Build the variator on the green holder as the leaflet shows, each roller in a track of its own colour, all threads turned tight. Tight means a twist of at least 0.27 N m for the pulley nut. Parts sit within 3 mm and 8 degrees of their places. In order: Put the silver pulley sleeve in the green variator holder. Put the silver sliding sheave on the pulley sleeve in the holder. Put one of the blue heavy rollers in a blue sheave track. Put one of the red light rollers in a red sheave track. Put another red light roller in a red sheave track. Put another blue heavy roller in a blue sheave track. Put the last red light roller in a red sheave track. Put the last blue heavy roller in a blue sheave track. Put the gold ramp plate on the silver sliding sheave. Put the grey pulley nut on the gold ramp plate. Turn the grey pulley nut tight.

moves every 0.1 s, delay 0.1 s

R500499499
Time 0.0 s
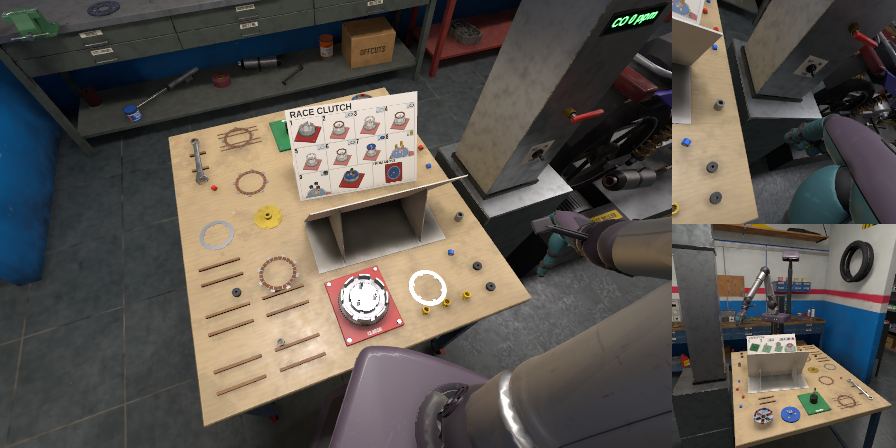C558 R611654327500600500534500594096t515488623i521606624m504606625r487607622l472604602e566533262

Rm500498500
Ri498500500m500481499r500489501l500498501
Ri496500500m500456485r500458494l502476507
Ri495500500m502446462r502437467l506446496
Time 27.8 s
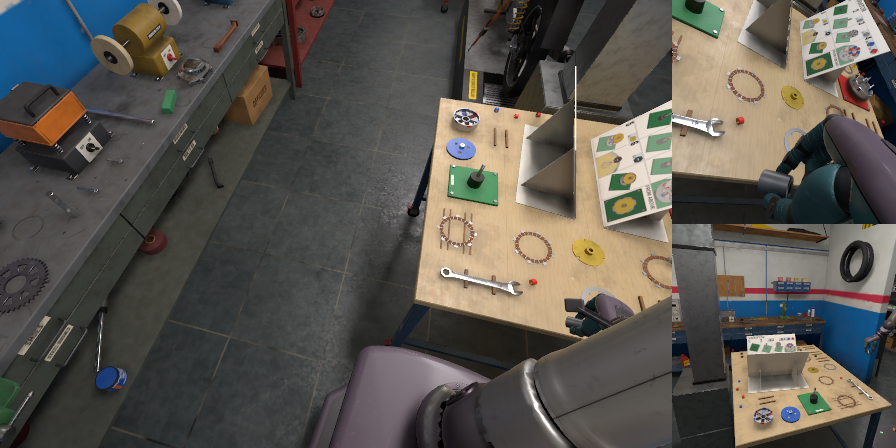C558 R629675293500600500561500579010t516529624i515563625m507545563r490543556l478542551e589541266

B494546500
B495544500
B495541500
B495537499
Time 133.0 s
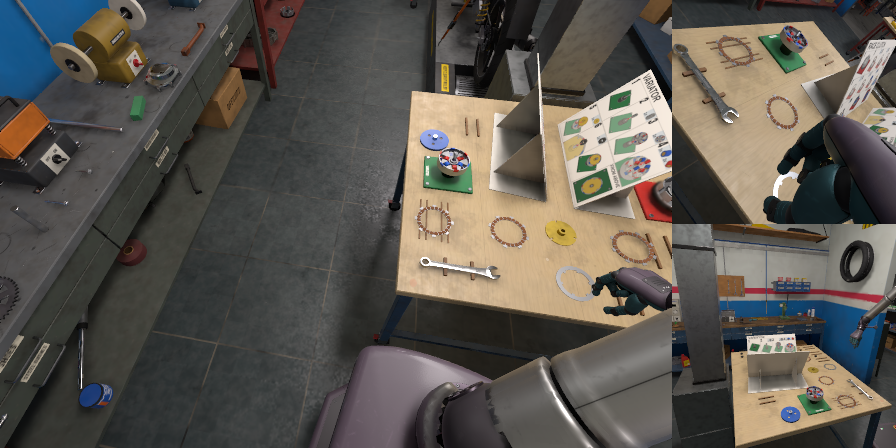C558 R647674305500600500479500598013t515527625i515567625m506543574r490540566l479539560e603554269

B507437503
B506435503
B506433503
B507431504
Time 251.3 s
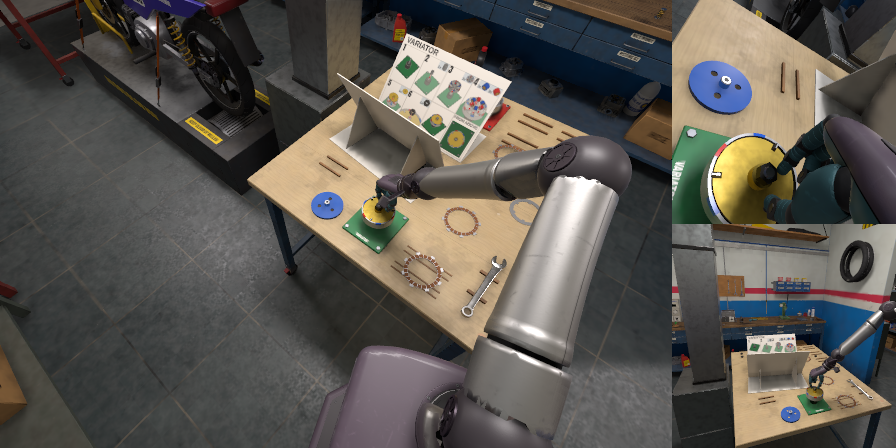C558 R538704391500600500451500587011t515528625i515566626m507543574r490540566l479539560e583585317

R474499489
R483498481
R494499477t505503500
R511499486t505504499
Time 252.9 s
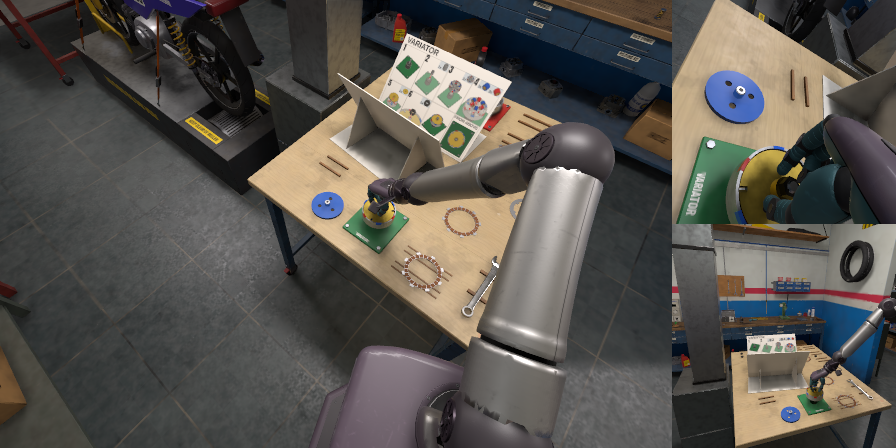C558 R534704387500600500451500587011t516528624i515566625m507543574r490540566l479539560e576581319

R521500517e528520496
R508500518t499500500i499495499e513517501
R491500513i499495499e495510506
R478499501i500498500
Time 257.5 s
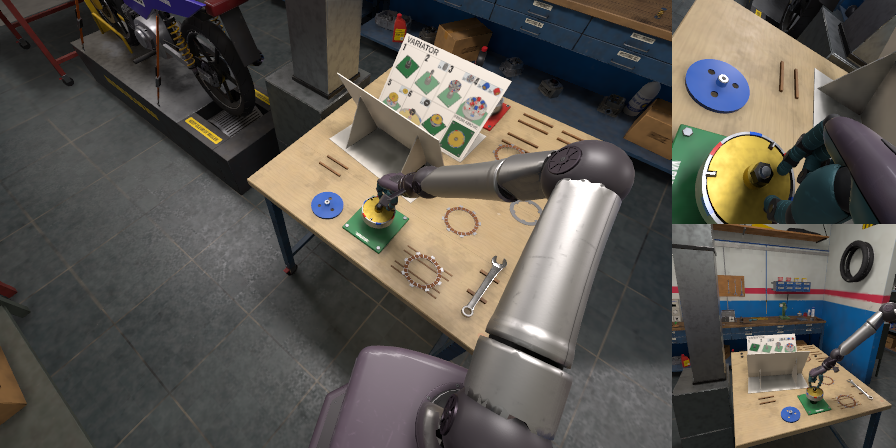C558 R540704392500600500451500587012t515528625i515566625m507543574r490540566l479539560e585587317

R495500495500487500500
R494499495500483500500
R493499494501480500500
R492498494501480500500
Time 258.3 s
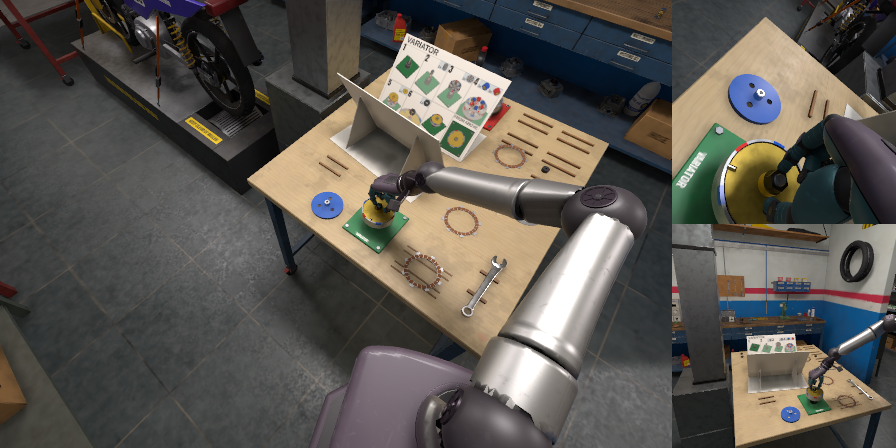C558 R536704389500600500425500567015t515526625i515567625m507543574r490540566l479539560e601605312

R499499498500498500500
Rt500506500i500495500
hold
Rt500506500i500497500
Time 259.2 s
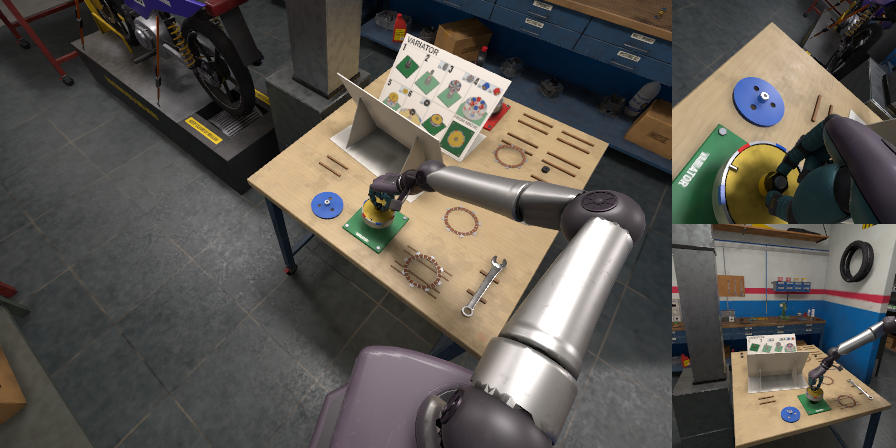C558 R535704389500600500424500565006t515532624i515563625m507543572r490540564l479539558e602607312

Rm500500499
hold
Rt501506498l500501499
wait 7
R500500498500512500500
R500501498500524500500
R500501497500532500500
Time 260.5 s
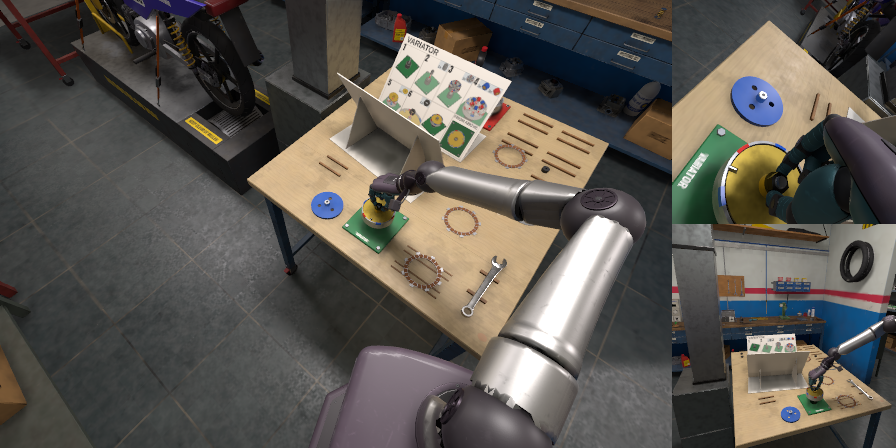C558 R535704389500600500427500568006t515532624i515563625m507543571r490540563l478540557e601606312

R500501497500534500500
R501501497499535500500
R502500499500537500500t505506499
R504500500500540499500
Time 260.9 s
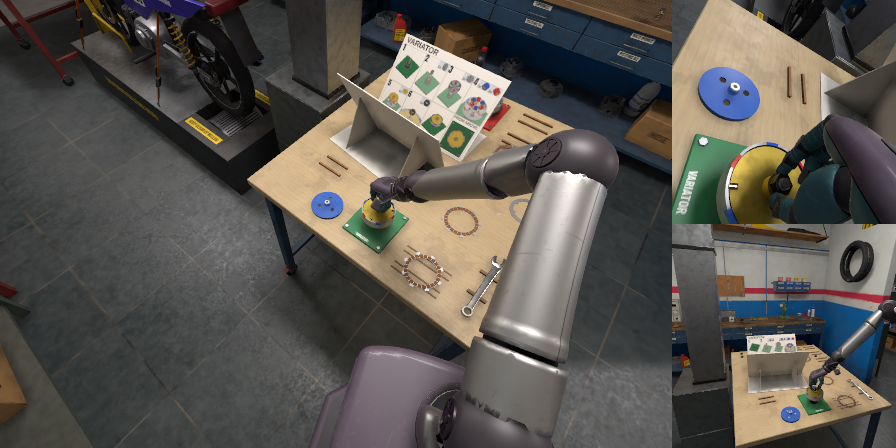C558 R534704389499600499455501589006t511532623i515563625m507543571r490540563l478540557e579584319

R505499501501542498500t507506499
R506499501501542498500
R506499500501542498500
R506499499501542499500t501506499
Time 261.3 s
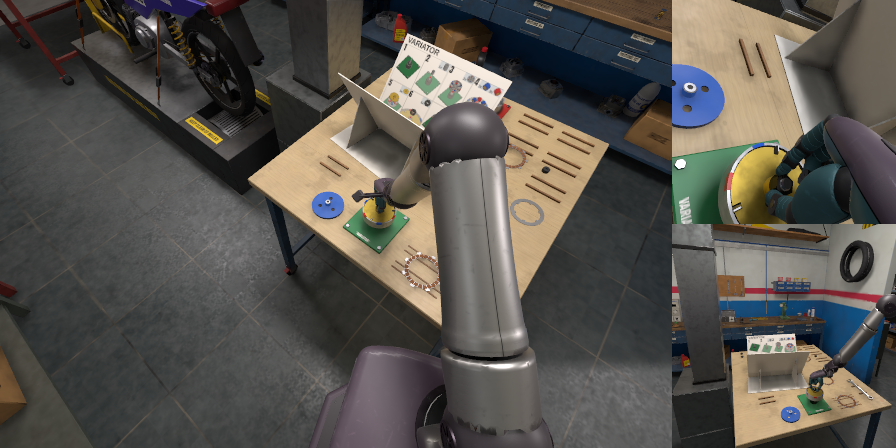C558 R535704389499600499496501600006t516533624i516563625m507543571r490540563l478540557e542575320

R504499499500542499500
R502499499500542499500
R500500499500542499500
R500499499501542499500
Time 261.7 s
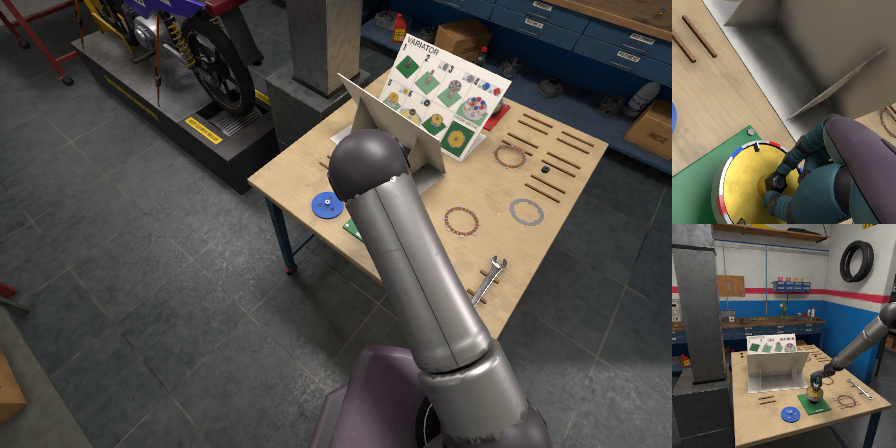C558 R536704389499600499540502592006t516532624i515562625m507543571r490540563l478540557e513580315

R499499500501542499500t500509498i501492498
R498499500501541499500t500511497i501491497m500501499r500501499
R497499501501541499500t502513496i502491497
R497499501501541499500t504514496i501491497m500500499l501500499
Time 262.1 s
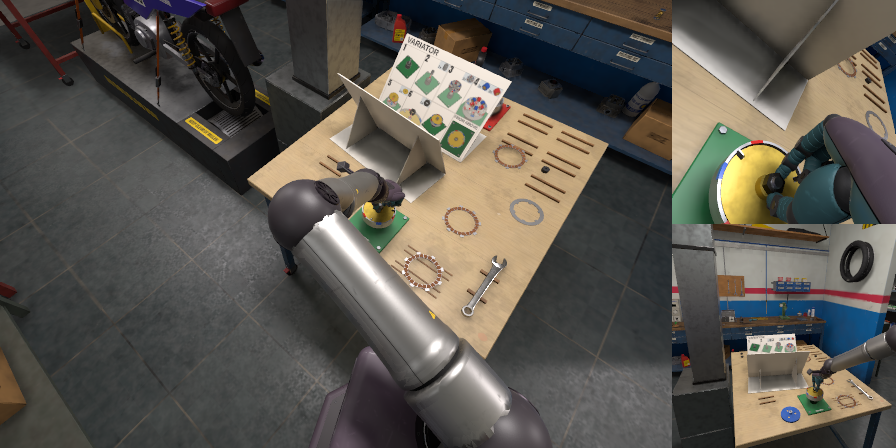C558 R537704389499600499575501566005t513532624i516560625m507544570r490541563l478540557e492594307

R498499501501541499500t506515496i501490497r500500499
R498499501501535499500t508516496i501489497m500500499
Rt510517495i502489496l500500499
R499499501501512500500t511518494i502488495m500500499r500500499
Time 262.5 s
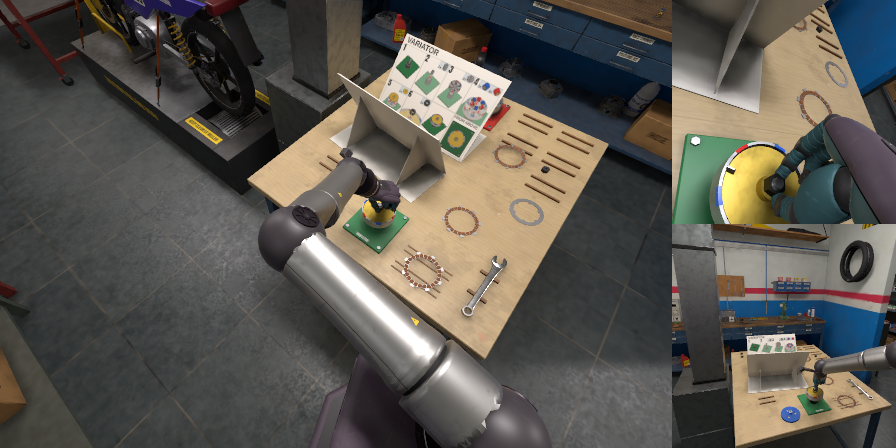C558 R536704389500600500595500530003t509533624i516559625m507544569r490541562l479540556e487607305

Rt512519494i502487495
Rt513519493i502486495m500500499
Rt513520493i502485495r500501499l500500499
Rt514521492i503484494m500500499
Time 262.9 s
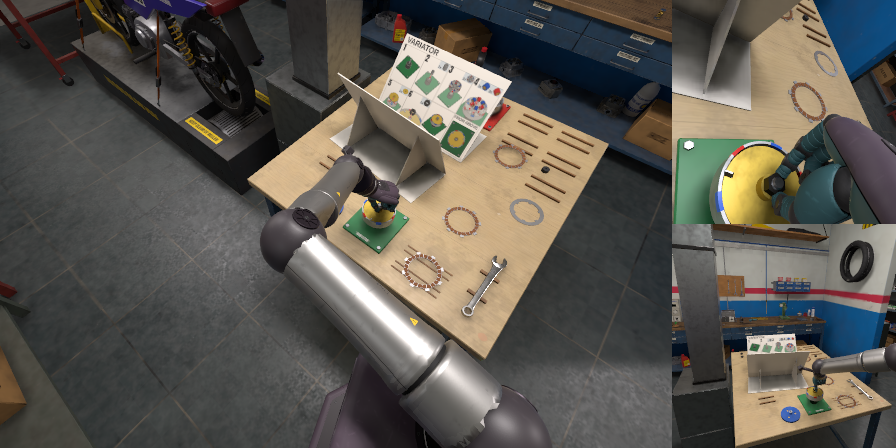C558 R536704389500600500597500524002t509534623i516559624m507544569r490541561l479540555e487609306

R501499499500500500500t514522491i503483493
Rt514523491i503482493m500500499
Rt514524490i503481492r500500499
R500499501
Rt514526489i504480491m500500499l500501499
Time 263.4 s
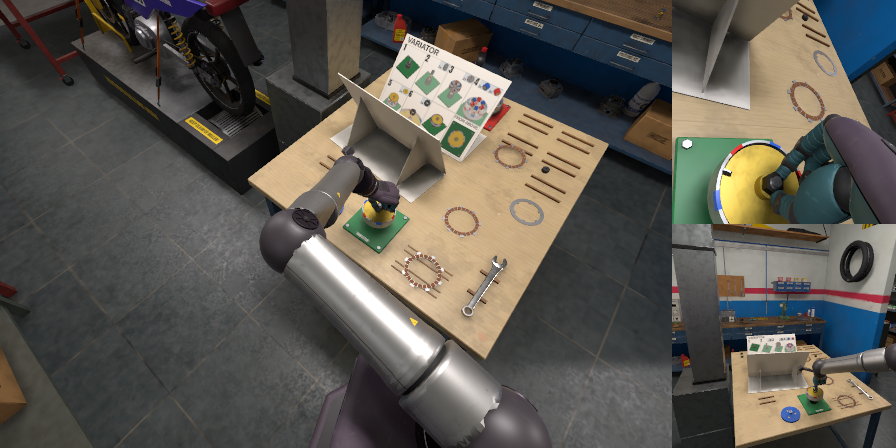C558 R537704388500600499597500524001t511535623i516558624m507544568r490542560l478540554e487609305

Rt510519493i503485494
Rt503505499i500496499l501500500
Rt499498500i497502500m500500501l500499501
Rt500496500i499503500
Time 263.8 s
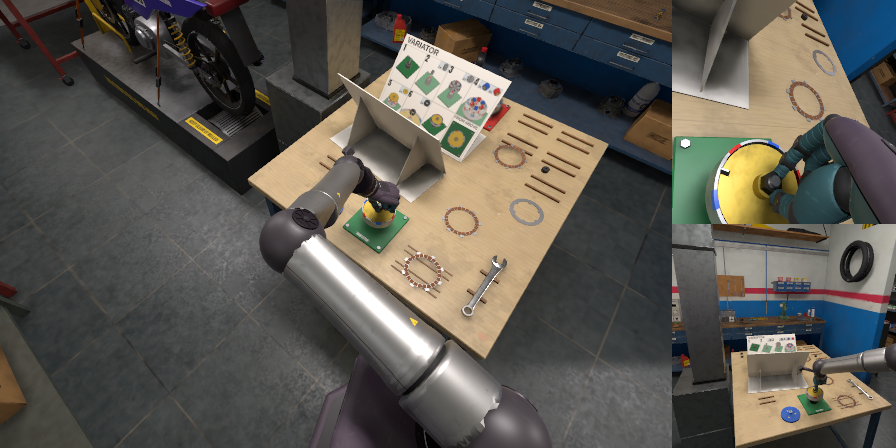C558 R537704388500600499597500524002t511535623i518559625m507544567r490542559l478541554e487609306

Rt502494500i499505500r500500501
Rt505491501i499509501m500500502r500499503l500500502
Rt506491501i499509501m499500505r500498503l501499503
Rt504495500i499504500m499500505r500498503
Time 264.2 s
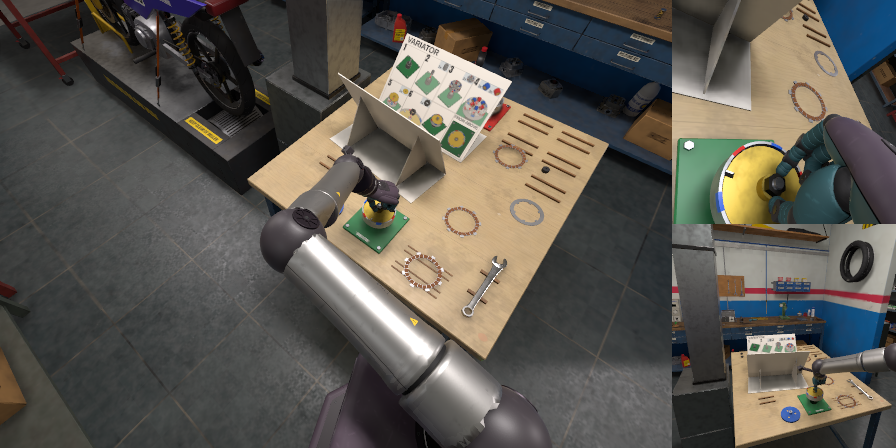C558 R536704389500600500597500524012t512528624i516565625m507544568r490541561l478540555e487609305

Rt501494500i499506500m500499503r500500502l501499502
R500496500t500491500i500509500m500500502r500500502l500500502
R499491501r500500502
R499483501i500505500r500500502
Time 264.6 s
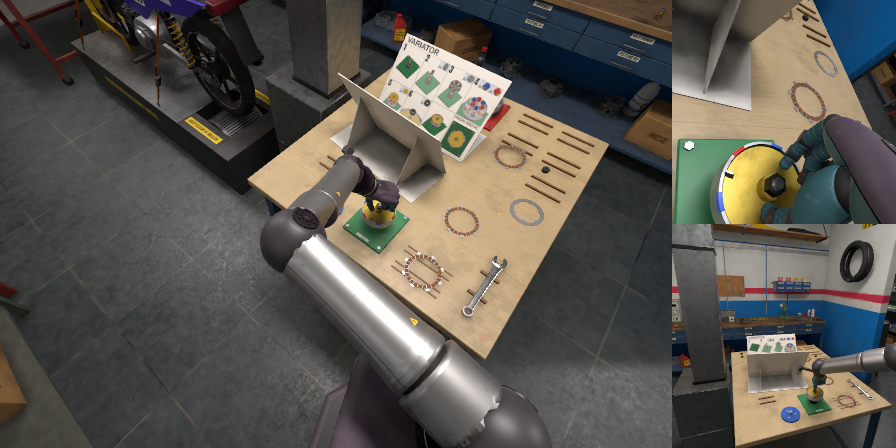C558 R536704389500600500597500524025t515519624i515574625m506543573r490540564l479539558e487609305

R500474500
R500464499
R500457499
R500453499
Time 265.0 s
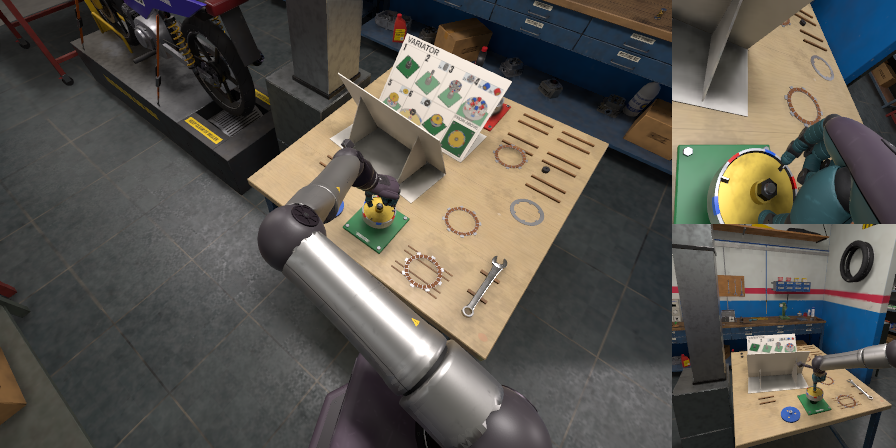C558 R536697389500600500597500524033t515514624i515579625m506544574r490540566l478539559e487605304

R501456499
R501464499
R501474498
R501484498
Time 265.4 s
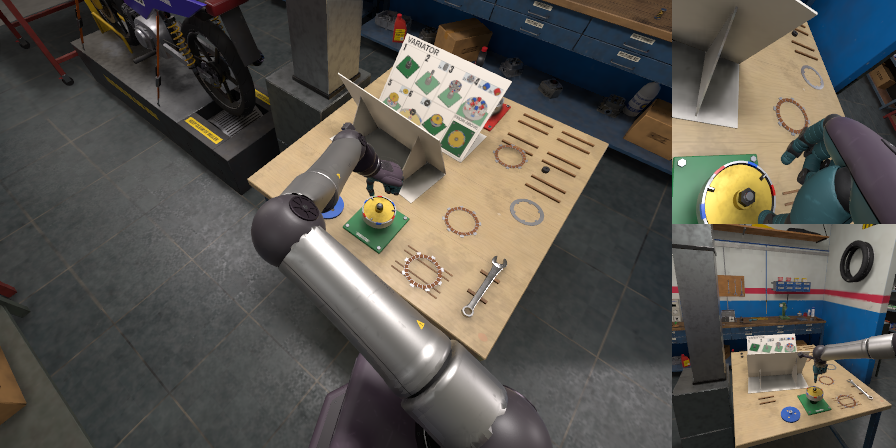C558 R536684389500600500597500524033t515514624i515579625m506544574r490540566l478539559e487596302

hold
hold
hold
hold
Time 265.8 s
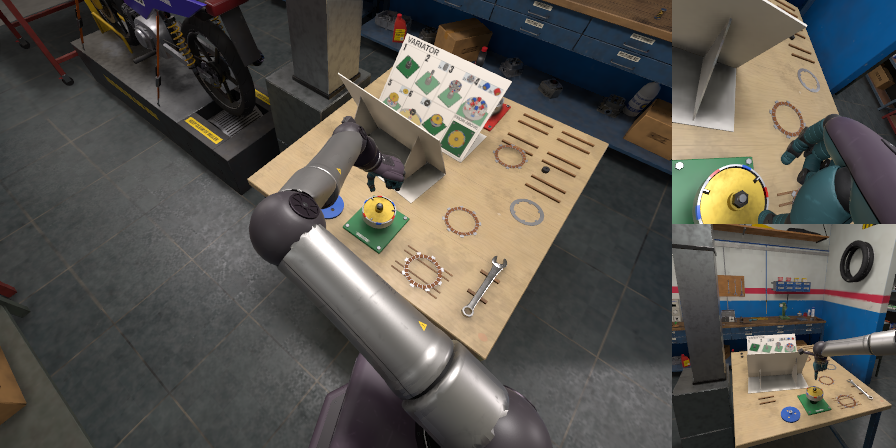C558 R536680389500600500597500524033t515514624i515579625m506544574r490540566l478539559e487594301

R500501499500497500500t500508500i500493500
R500502499500492500500t500505500i500496500
R500504499500486500500t501518497i502483497m500500498r500501498l501500499
R500505498501480500500t500503500i500495500m500500501r500501500l500500501
R501506498501477500500t500501501i500497501m500500501r500500501l500500501
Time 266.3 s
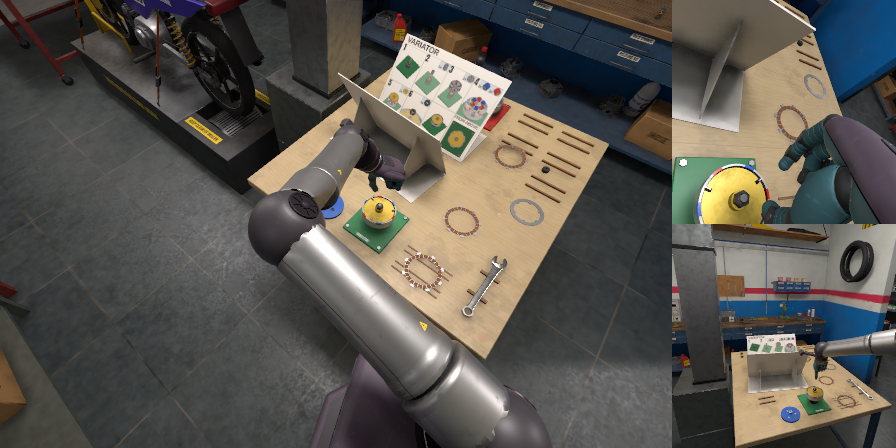C558 R536681389500600499595500533014t516526623i516567624m506544573r490540565l479539559e487593301

R501506498501476500500t500499501i499501501
R500507499500475500500t501512498i501487497m500500499r500500499l500500499
R501507499500475500500t500502500i500499500m500500501r499500500l501500500
R501507499500475500500t500509498i501491498m500500499r500500499l500500499
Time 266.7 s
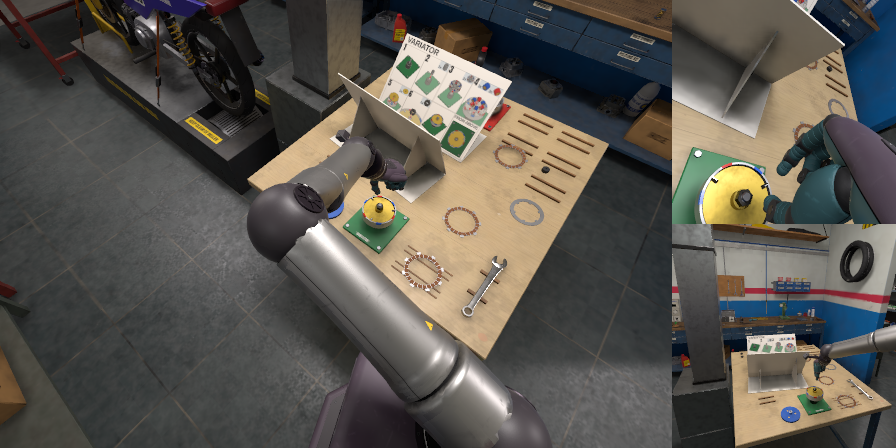C558 R536683389500600500583500556007t516530623i516562624m506543574r490540565l478539559e488587300

R501507499500475500500t499495501i499506501m500500501r500500501l500500501
R500507498500475501500
R501507498500475501500
R501507498501476501500
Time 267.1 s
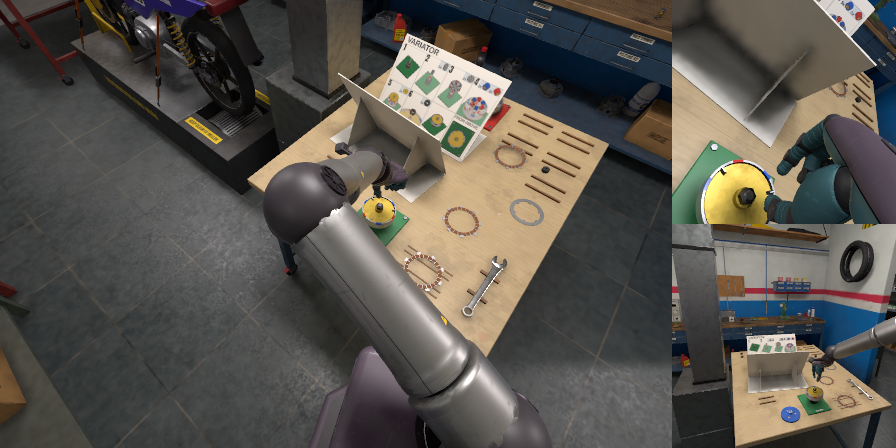C558 R536686389500600499565501576013t515527624i515566625m506543575r490540566l478539560e494581302

R500507499501476500500
R500507499501475500500
R500507499500475500500
R500506499500475501500
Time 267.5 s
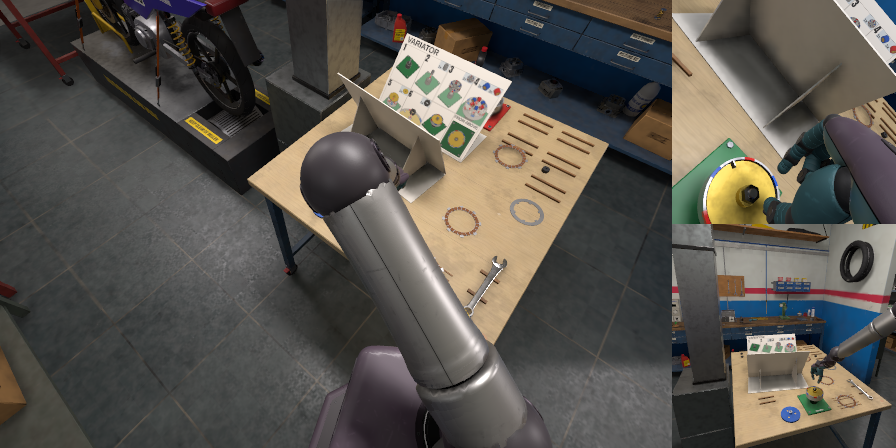C558 R536689389501600499543500590015t515526624i515567625m506543575r490540566l478539560e505573306

R500506499500475501500
R500506498501475501500
R500506499501475501500
R500506499501475501500
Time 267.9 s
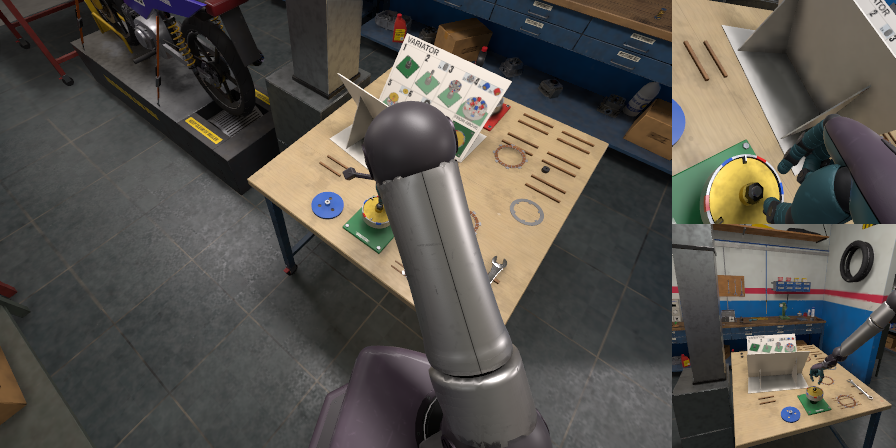C558 R536691389500600499517501599015t515526624i515567625m506543575r490540566l478539560e522568311

R500506499500475501500
R501506499500475501500
R501506499500475501500
R501507499501475501500
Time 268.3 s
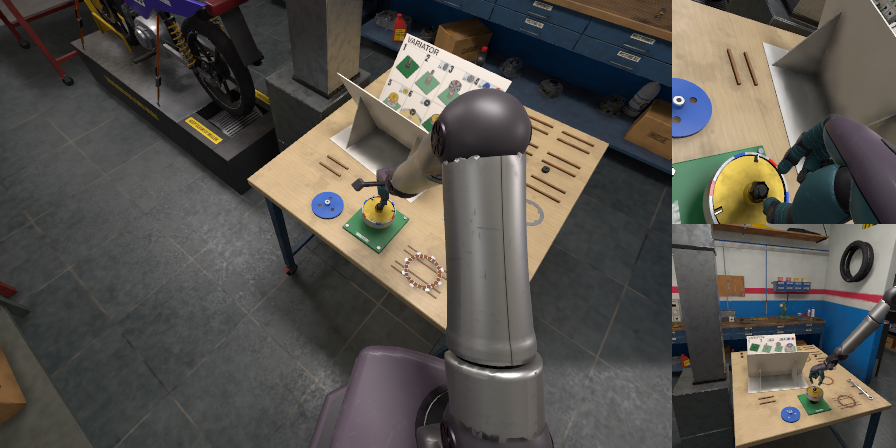C558 R535694389500600499490501599015t515526624i515567625m506543575r490540566l478539560e542567315

R501506499501475501500
R501507499500475501500
R501506499500476501500
R501507500500476501500
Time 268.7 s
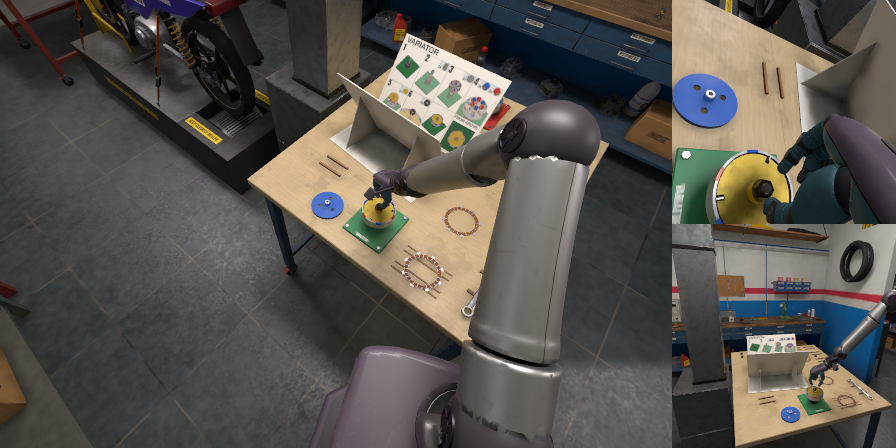C558 R535696389500600499463501593015t515526624i515567625m506543575r490540566l478539560e564572317

R501507500501477501500
R502510500501481501500
R502513500501487501500
R501515499
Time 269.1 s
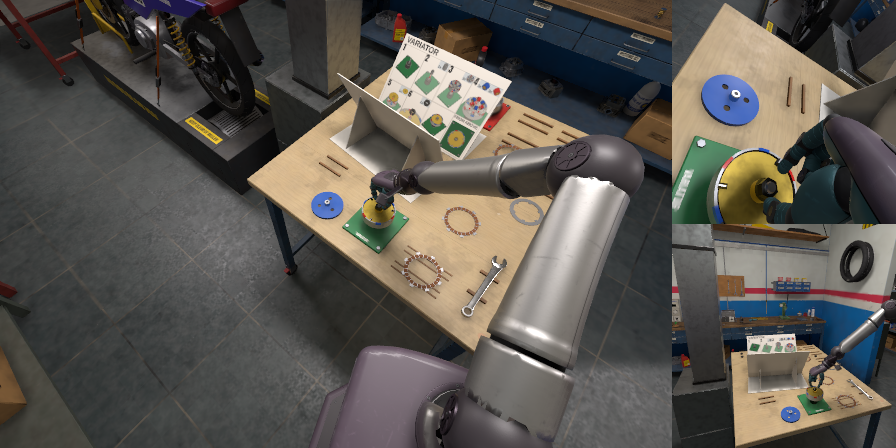C558 R535699389500600500443500582015t515526624i515567625m506543575r490540566l478539560e585584316

R500514499500497500500
R500509498
hold
hold
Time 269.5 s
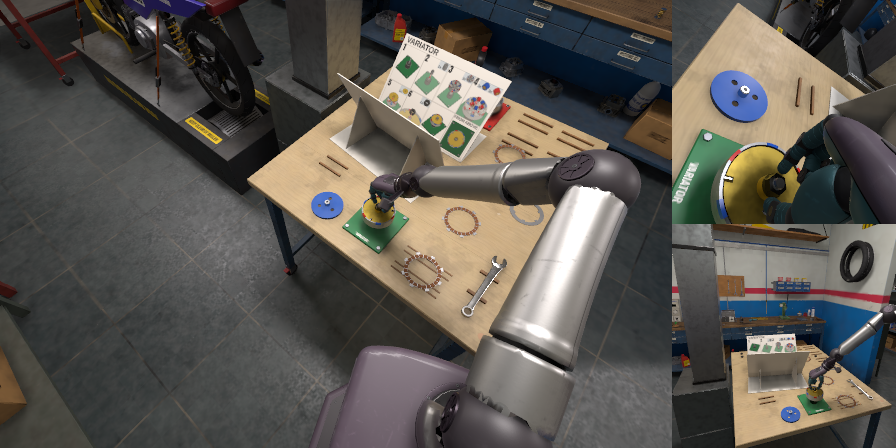C558 R535703389500600500439500579015t515526624i515567625m506543575r490540566l478539560e590590316

Rt500505500i500496500
hold
Rt500505500i500496500
Rt500504500i500496500
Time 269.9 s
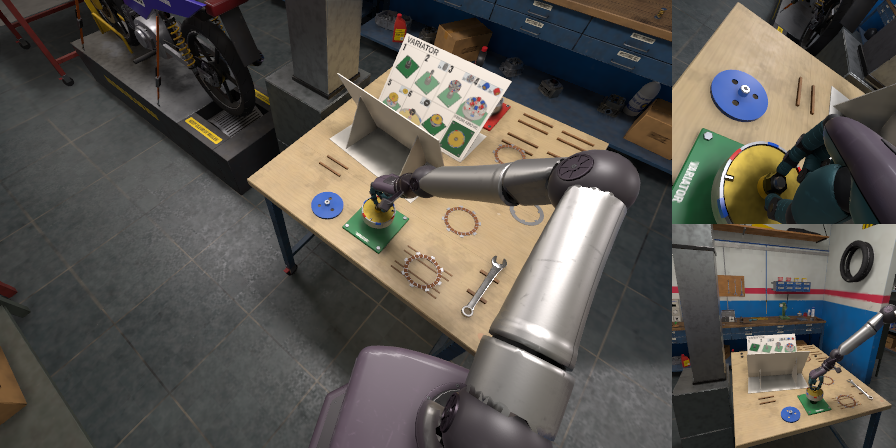C558 R535704389500600500439500579009t515530624i515564625m506543575r490540566l478539560e590590316

Rt500504500i500496500
Rt501507498i501493498m500500499r500500499l500500499
Rt503522491i504478491m500500497r500500497l501500497
Rt505536482i507465481
Rt505539479i508463478m500500497r500500497l501501497
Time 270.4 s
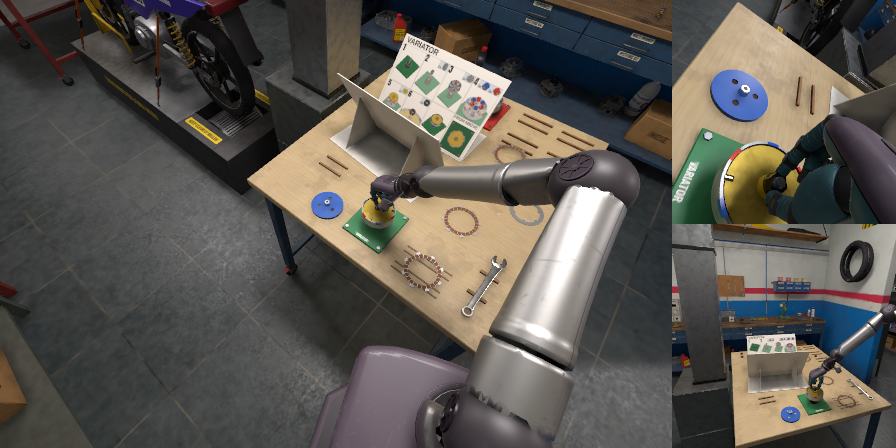C558 R535704389500600500439500580005t515533624i516561625m506544573r490540564l479539558e590590316

Rt505539479i508462478m500500497r500500497l501500497
Rm500500497r500500497l501500498
R500499499m500500497r500500497l500500498
Rm500500497r500500497l500500498
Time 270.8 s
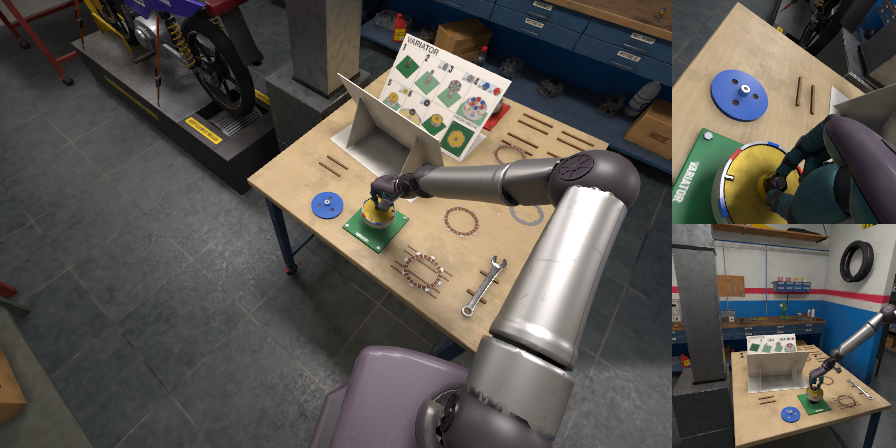C558 R535704389500600500439500580004t515534624i516561625m506544569r490540561l479539555e590590316

hold
Rm500500497r500501498l500501498
hold
Rm500500497r499501498
hold
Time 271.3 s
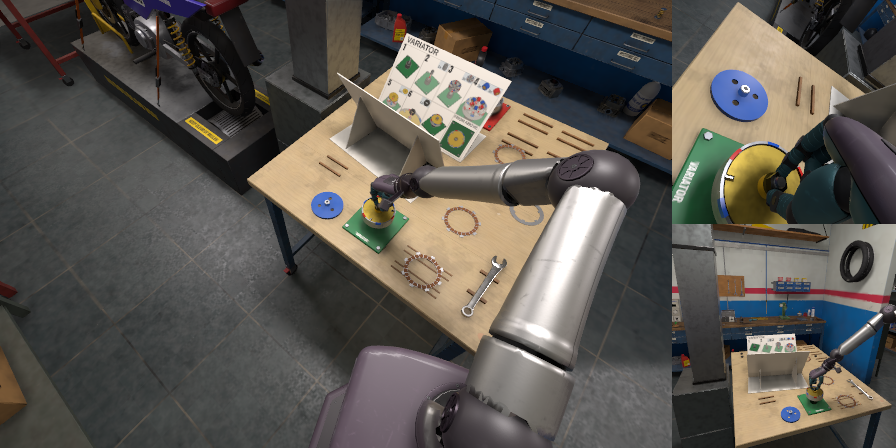C558 R535704390500600500439500580004t515534624i516561625m507544565r491541558l479540552e589591316

Rm500501498r500501499l500501499
hold
hold
R499500498500512500500r499502499
R499501498500524500500
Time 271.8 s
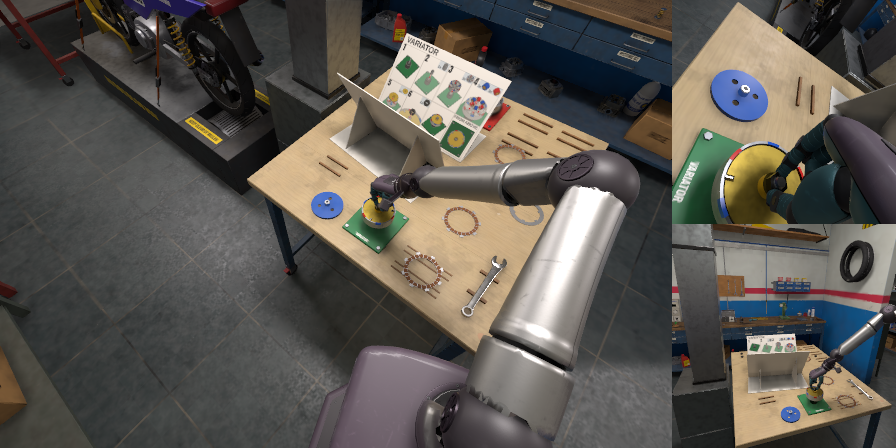C558 R535704390500600500440500580004t515534624i516561625m507545563r490542556l478541551e589591316

R499500498500534500500
R500500499500539500500
R501500499500541499500
R503500500500542499500t513538480i508463479
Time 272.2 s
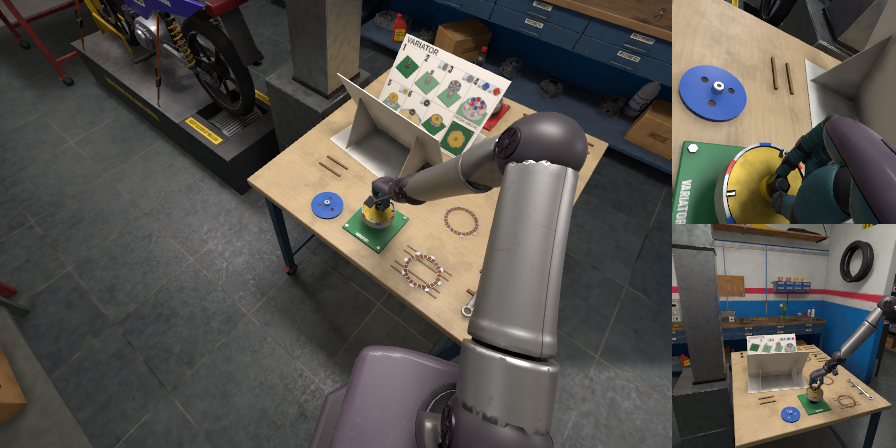C558 R535704389499600499469500595003t508535623i516560624m507545563r490543556l478541551e567578320

R503500500500542498500
R504500499500542498500t517538480
R504500499500542498500
R504500498500542499500t519539479i507465480
